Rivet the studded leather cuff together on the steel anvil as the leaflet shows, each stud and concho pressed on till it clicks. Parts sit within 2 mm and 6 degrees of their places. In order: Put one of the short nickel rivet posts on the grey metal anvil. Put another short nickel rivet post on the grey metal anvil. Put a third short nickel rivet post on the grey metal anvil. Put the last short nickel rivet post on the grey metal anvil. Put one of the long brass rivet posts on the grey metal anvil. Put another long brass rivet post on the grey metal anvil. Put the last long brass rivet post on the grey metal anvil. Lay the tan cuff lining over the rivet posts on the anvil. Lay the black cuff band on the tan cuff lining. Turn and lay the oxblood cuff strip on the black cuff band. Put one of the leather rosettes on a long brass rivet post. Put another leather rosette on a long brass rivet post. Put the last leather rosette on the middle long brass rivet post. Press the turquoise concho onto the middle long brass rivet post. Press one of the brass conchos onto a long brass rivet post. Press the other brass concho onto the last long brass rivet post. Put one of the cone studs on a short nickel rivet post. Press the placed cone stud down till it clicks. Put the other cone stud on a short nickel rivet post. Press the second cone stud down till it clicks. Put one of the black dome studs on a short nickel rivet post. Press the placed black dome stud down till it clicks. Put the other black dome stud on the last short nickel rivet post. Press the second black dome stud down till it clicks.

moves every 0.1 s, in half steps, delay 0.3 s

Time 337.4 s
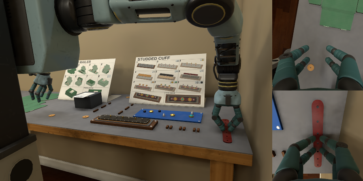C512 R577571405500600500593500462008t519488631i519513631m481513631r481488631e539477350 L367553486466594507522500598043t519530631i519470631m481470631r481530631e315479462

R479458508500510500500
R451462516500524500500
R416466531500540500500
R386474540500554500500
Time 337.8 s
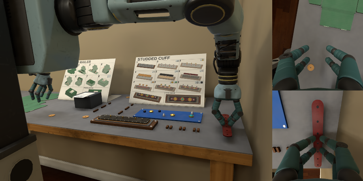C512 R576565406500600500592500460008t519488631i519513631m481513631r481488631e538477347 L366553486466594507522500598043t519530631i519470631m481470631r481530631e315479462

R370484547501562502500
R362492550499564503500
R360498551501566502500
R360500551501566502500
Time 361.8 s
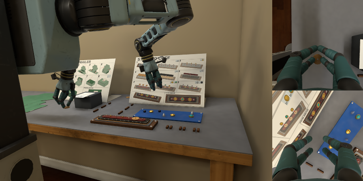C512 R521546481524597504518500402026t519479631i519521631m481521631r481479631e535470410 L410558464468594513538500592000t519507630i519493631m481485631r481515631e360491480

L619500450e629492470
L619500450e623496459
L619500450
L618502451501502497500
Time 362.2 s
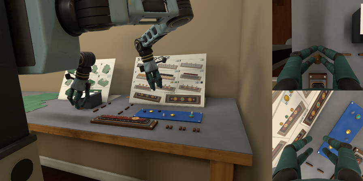C512 R521546481524597504518500402026t519479631i519521631m481521631r481479631e535470410 L431558455467594513539501592000t519507630i519493631m481485631r481515631e383490478

L608504455
L594506461
L569508471
L545510482
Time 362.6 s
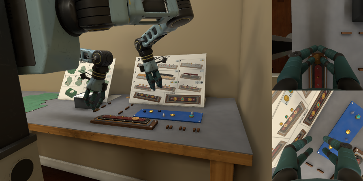C512 R521546481524597504518500402026t519479631i519521631m481521631r481479631e535470410 L453558446467594513539501592000t519507630i519493631m481485631r481515631e402491469

L524514493
L508516498
hold
L497508499
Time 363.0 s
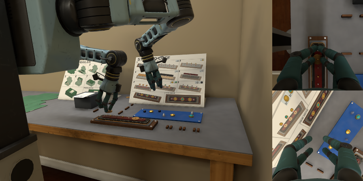C512 R521546481524597504518500402026t519479631i519521631m481521631r481479631e535470410 L463559442468594513540501592000t519507630i519493631m481485631r481515631e411492461

hold
hold
hold
hold
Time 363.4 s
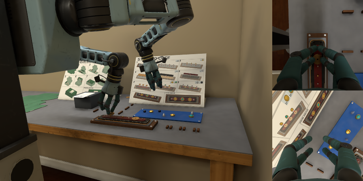C512 R521546481524597504518500402026t519479631i519521631m481521631r481479631e535470410 L463561442468594514540500592000t519507630i519493631m481485631r481515631e411493461

hold
hold
L496498500
hold
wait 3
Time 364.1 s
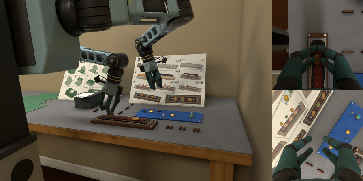C512 R521546481524597504518500402026t519479631i519521631m481521631r481479631e535470410 L463561442468594514540500592000t519507630i519493631m481485631r481515631e411493461

L496500498500496500500
L494502499500492500500
L493502497500488500500
L494502499500488500500
L496502498
L497504499
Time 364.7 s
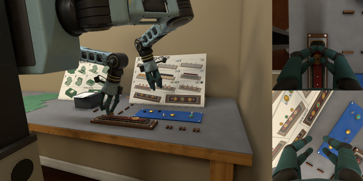C512 R521546481524597504518500402026t519479631i519521631m481521631r481479631e535470410 L463562442468594512537500593000t519507630i519493631m481485631r481515631e410493461

L499506498502498499500
L499508498
L499508498
L497508499
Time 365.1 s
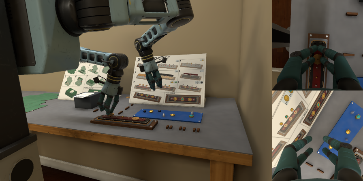C512 R521546481524597504518500402026t519479631i519521631m481521631r481479631e535470410 L463562442467594511533500594000t519507630i519493631m481485631r481515631e410493461

hold
hold
hold
L496500498
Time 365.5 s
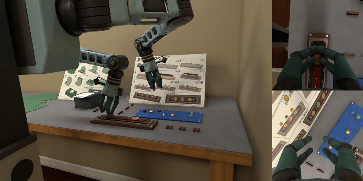C512 R521546481524597504518500402026t519479631i519521631m481521631r481479631e535470410 L463564442468594512533500594000t519507630i519493631m481485631r481515631e410494461

hold
hold
hold
hold
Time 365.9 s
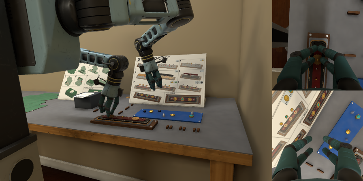C512 R521546481524597504518500402026t519479631i519521631m481521631r481479631e535470410 L463564442468594512533500594000t519507630i519493631m481486631r481515631e410494461

Lt500502500i500499499m500502499r500498499
Lt500508501i500492501m500497500r500503500
Lt500513501i500487501m500494500r500506500
Lt500512500i500488500m500494500r500506500
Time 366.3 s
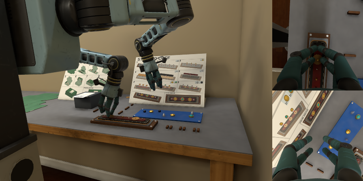C512 R521546481524597504518500402026t519479631i519521631m481521631r481479631e535470410 L463564442468594512533500594000t519508630i519492630m481485631r481515631e410494461

Lt500507500i500492500
Lr500502500
Lm500499500
hold
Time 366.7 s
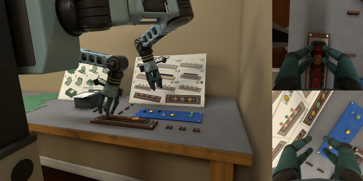C512 R521546481524597504518500402026t519479631i519521631m481521631r481479631e535470410 L463564442468594512533500594024t519521631i519480631m481480631r481520631e410494461

hold
Rt500499501i500502501m500502501r500498501
Rt500489503i500511503m500512503r500488503
Rt500473503i500527503m500528503r500472503
Rt500463500i500538500m500538500r500462500
Rt500468497i500534497m500534497r500466497
hold
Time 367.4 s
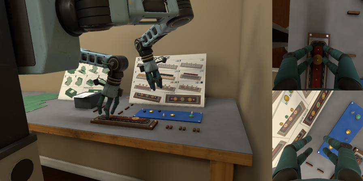C512 R521546481524597504518500402049t519466634i519532634m481532634r481468634e535470410 L463564442468594512533500594025t519521631i519479631m481479631r481521631e410494461

Rt500492498
hold
hold
Rt500511500i500490500m500490500r500511500 L497496499
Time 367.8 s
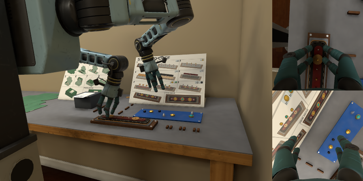C512 R521546481524597504518500402112t519435631i519564632m481564632r481435631e535470410 L463564442468594512533500594025t519521631i519479631m481479631r481521631e410494461

Rt500512500i500488500m500489500r500512500 L497490499
Rt500511500i500489500m500489500r500511500 L497476499
Rt500510499i500490499m500490499r500511499 L497462499
Rt500511498i500490499m500490499r500511499 L497452502500502500500
Rt500511493i500489495m500489496r500511494 L490446506500504500500
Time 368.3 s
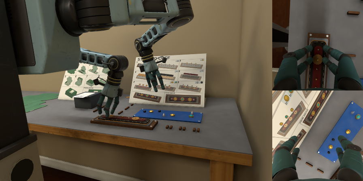C512 R521546481524597504518500402093t519446631i519555632m481555632r481445631e535470410 L463563442468594512533500594025t519521631i519479631m481479631r481521631e410493461

Rt500515485i500488487m500488488r500513486 L472434524500514500500
Rt500515484i500483483m500483483r500516483 L450426545500526500500e453444553
Rt500512487i500486485m500486485r500513486 L429436567500540500500e434434564
Rt500509492i500490489m500489489r500510490e498496504 L414454581498548501500
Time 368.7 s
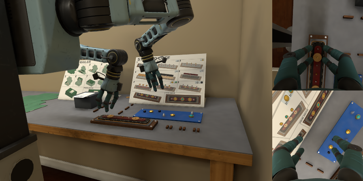C512 R521546481524597504518500402068t519459627i519543629m481544629r481457628e535470410 L462555443468594512534500594025t519521631i519479631m481479631r481521631e408489464

Rt500508495i500492493m500492492r500509493 L406476588499552503500
Rt500502498i500493496m500493495r500507496 L406488591499554503500
Rt500503499i500498498m500498498r500502498 L404496592501556502500
Ri500497499m500497499r500502499 L404498592501556502500
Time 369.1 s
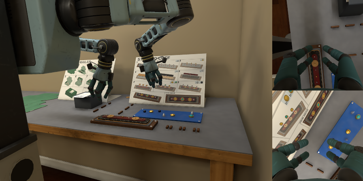C512 R521546481524597504518500402034t519476610i519526611m481526611r481474611e535469410 L449545456473594519557500582025t519521631i519479631m481479631r481521631e395480475

Rt500504498i500495497m500495497r500505497 L403498590501554502500
Rt500501500i500499500m500499500r500501500 L405498589501554502500
Ri500500501m500500501r500500501 L405500589501554502500e365488506
Rt500499501i500501501m500501501 L406500588501554502500e360492494
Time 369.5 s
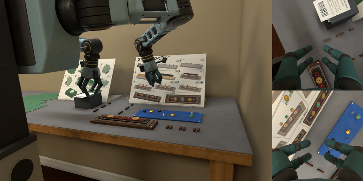C512 R521546481524597504518500402027t519479609i519522609m481522609r481478609e535469410 L436545470479594526578500563025t519521631i519479631m481479631r481521631e375474482

L406502588501554502500
L408500587501554502500
L416494577501550502500
L426490567500544500500
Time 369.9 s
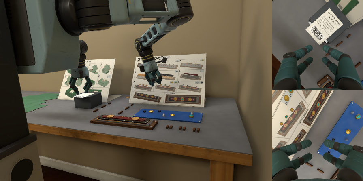C512 R521546481524597504518500402026t519479609i519521609m481521609r481479609e535469410 L419545487489594532595500532025t519521631i519479631m481479631r481521631e352472482

L446488550500532500500
L463490535502522499500
L480494517503512501500
hold
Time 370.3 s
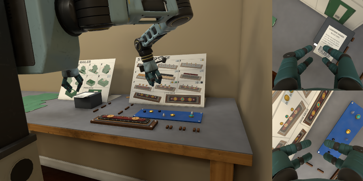C512 R521546481524597504518500402026t519479609i519521609m481521609r481479609e535469410 L407544498497594534600500509025t519521631i519479631m481479631r481521631e334471476

hold
L499498498
hold
hold
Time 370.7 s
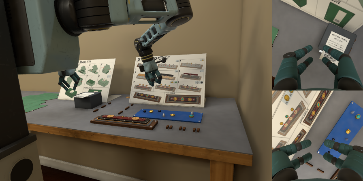C512 R521546481524597504518500402026t519479609i519521609m481521609r481479609e535469410 L404543501500594535600500501025t519521631i519479631m481479631r481521631e331471474

hold
hold
L501500497
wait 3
B500500499
B501500491
B503499477
B506498461
B508498447
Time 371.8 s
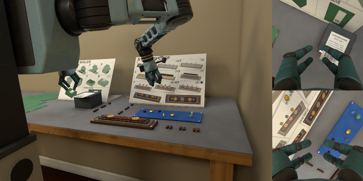C512 R521546481524597504518500402026t519479609i519521609m481521609r481479609e535469409 L404543501500594535600500501025t519521631i519479631m481479631r481521631e332471475

B509498436
B510497430
B510496428
B510497431
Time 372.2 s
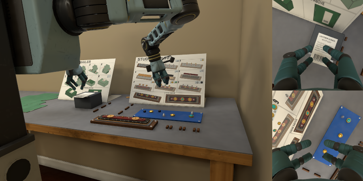C512 R537546466524597501503500400026t519479609i519521609m481521609r481479609e540469394 L424544504505594534599500486025t519521631i519479631m481479631r481521631e348471488

B509498438
B507498449
B505498463
B503499480
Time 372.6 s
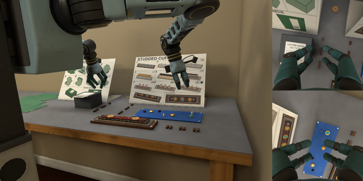C512 R554546446524597496485500401026t519479609i519521609m481521609r481479609e543469372 L449543503511594533595500469025t519521631i519479631m481479631r481521631e374471503

hold
R496498500
hold
hold
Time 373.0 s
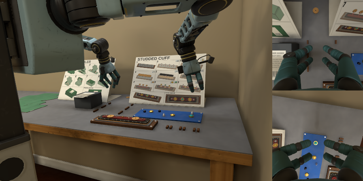C512 R560546434523597494476500403026t519479609i519521609m481521609r481479609e544469364 L462543501514594532592500460025t519521631i519479631m481479631r481521631e384471506

hold
hold
L502504515t500495498i500507498m500506498r500494498
L506512536t500482493i500527489m500526489r500474489
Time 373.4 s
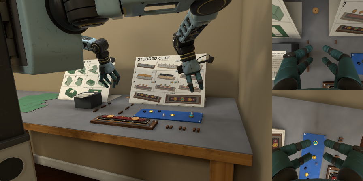C512 R560546435524597494476500403026t519479609i519521609m481521609r481479609e544469364 L461543501514594532592500460025t519521631i519479631m481479631r481521631e384471506

L512522570500498500500t500492497i500512496m500512496r500488496
L521532595t500482492i500527485m500527485r500473485
L529538611500498500500t500509504i500487505m500488505r500512505
L535540617500498500500
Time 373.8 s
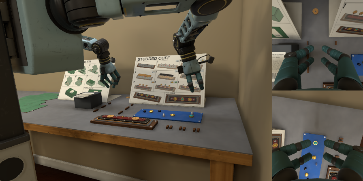C512 R560546434524597494477500403026t519479609i519521609m481521609r481479609e544469364 L462545505514594532592500461000t519510627i519493627m481493626r481507626e384471506

L541540616
L544538616m500494502r500506502
L547538614
L546538613
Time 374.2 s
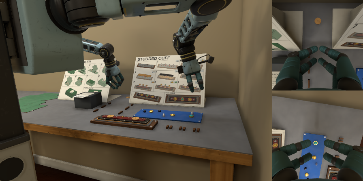C512 R560546435524597494477500403026t519479609i519521609m481521609r481479609e544469364 L467551523512594531592500462013t519516630i519487629m481486630r481514630e389474507

L542536603
L537530590
L528522568
L518516545
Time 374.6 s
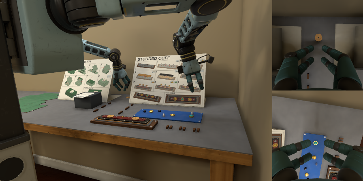C512 R560546435524597494477500403026t519479609i519521609m481521609r481479609e544469364 L475558542512594531593501462019t519518631i519483631m481482631r481518631e400480505

L510512524
L504514510
L499510503
L497508499
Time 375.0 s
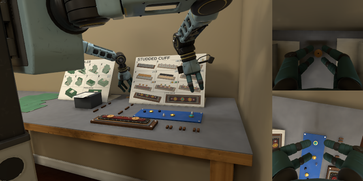C512 R560546435524597494477500403026t519479609i519521609m481521609r481479609e544469364 L480562553512594531593500462019t519518631i519483631m481482631r481518631e408484503

hold
hold
hold
hold
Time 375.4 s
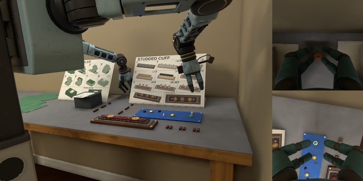C512 R560546435524597494476500403026t519479609i519521609m481521609r481479609e544469364 L480564554513594531592500462019t519518631i519483631m481482631r481518631e409485503

hold
L501500494
L503502493
L503506493
L501510497
L499518498
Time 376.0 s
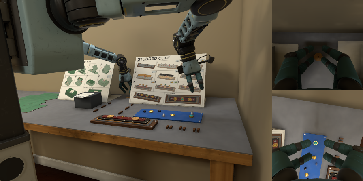C512 R560546435524597494477500403026t519479609i519521609m481521609r481479609e544469364 L480564554513594532592500462019t519518631i519483631m481482631r481518631e409485503

L499524498
L498524497
L498522497
L496516498
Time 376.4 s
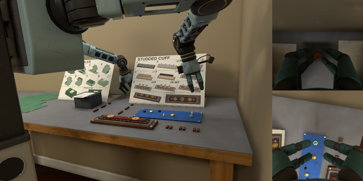C512 R560546435524597494477500403026t519479609i519521609m481521609r481479609e544469364 L480567554513594531592500462019t519518631i519483631m481482631r481518631e411486502

L499510498
hold
L499502498
hold
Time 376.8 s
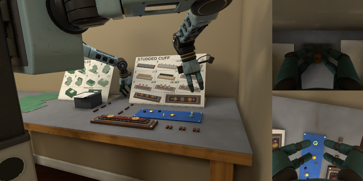C512 R560546435524597494477500403026t519479609i519521609m481521609r481479609e544469364 L480570553513594531592500462019t519518631i519483631m481482631r481518631e412488501

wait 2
Lt500496500i500504500m500504500r500496500
hold
Lt500496500i500504500m500505500r500496500
Lt500496500i500504500m500505500r500496500
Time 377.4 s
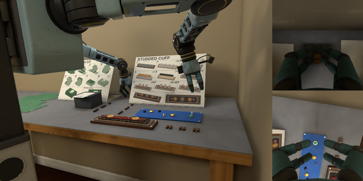C512 R560546434524597494476500403026t519479609i519521609m481521609r481479609e544469364 L481570553513594531593500462015t519516631i519484631m481483631r481516631e412488501

Lt500496500i500504500m500499500r500501500
Lt500496500i500504500r500501500
Lt500496500i500504500
Lt500496500i500504500
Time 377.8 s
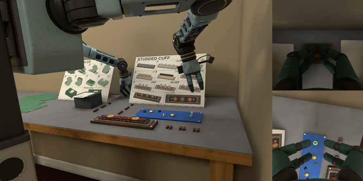C512 R560546434524597494476500403026t519479609i519521609m481521609r481479609e544469364 L481570553513594531593500462007t519512631i519488631m481485631r481514631e412488501

Lt500495500i500504500
Li500504500
Lt500498499i500504498m500504499r500496499
Lt500497499i500505498m500506499r500494499
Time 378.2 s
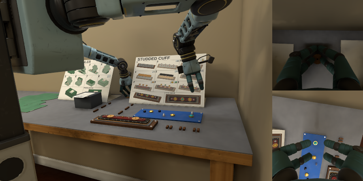C512 R560546434524597494477500403026t519479609i519521609m481521609r481479609e544469364 L481570553513594531592500462000t519506631i519492631m481485631r481514630e412489501

Li500505498
Lt500497499
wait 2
L496500498
L496496498
L497488499
L497478499
L499466498
